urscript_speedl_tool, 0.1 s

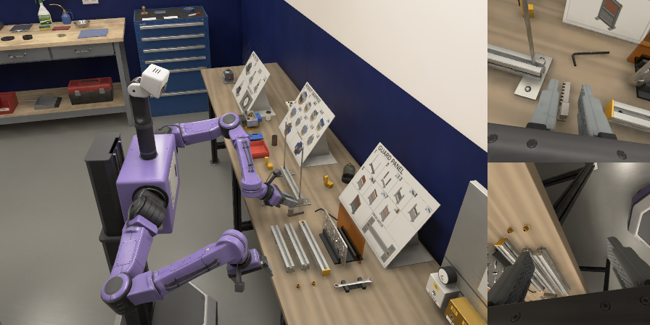R 17 1022 920, 31 90 30, -94 34 -5, 94. L 177 1062 1347, 78 56 28, 33 0 -94, 27. Base. Camera 1138, -1 54 84, 100 2 0

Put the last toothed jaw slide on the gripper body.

speedl(in_tool([0.000, 0.000, 0.000, 0.00, 0.00, 0.00]), a=5) # right
rq_move(0) # right
speedl(in_tool([0.000, -0.006, -0.002, -0.01, 0.00, 0.05]), a=5) # left
rq_move(181) # left
set_base([0.000, 0.000, 0.00])
